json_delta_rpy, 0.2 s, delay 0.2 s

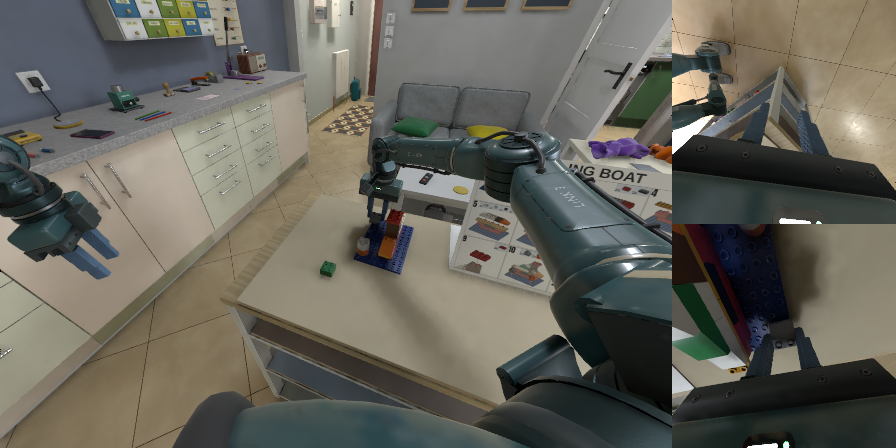R 594 -373 54, 1 1 -100, 72 69 2, 30. L 546 245 165, -1 -12 -99, 100 -5 -1, 40. Base. Head -23 40. Camera 108 -33 506, 70 -30 -64, -39 -92 0

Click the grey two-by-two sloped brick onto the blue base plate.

{"right": {"position": {"x": -0.2, "y": -3.0, "z": -7.6}, "rotation": {"roll": -0.5, "pitch": 0.2, "yaw": -0.5}, "grip": 0.01}}
